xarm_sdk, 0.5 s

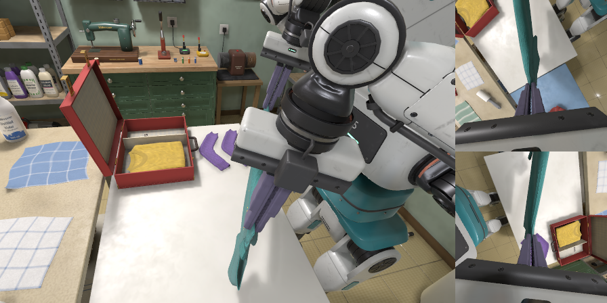R 329 -111 383, 16 -8 -98, 89 -41 18, 3. L 483 233 383, 15 -7 -99, -90 40 -17, 4. Base. Camera 592 423 681, -22 -74 -63, -97 23 7
right.set_servo_cartesian([328.6, -110.9, 383.2, 169.7, 0.1, 65.4])
right.set_gripper_position(23)
left.set_servo_cartesian([483.3, 233.4, 382.6, -170.3, -0.3, -114.0])
left.set_gripper_position(24)
base.move(0.0, 0.0, 0.0)

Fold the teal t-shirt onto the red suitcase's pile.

right.set_servo_cartesian([310.3, -81.3, 383.0, 170.0, 0.1, 55.8])
right.set_gripper_position(0)
left.set_servo_cartesian([520.1, 232.9, 382.8, -170.3, 0.2, -123.8])
left.set_gripper_position(0)
base.move(0.1, 0.0, 0.0)
